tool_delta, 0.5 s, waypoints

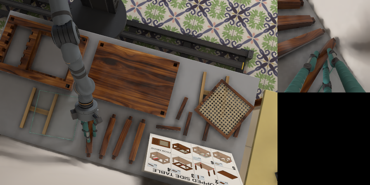R -244 1301 -16, -3 70 -71, -3 -71 -70, 35. Base. Camera 1350, 0 99 15, 100 0 0

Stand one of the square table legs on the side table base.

R548535421510507524465
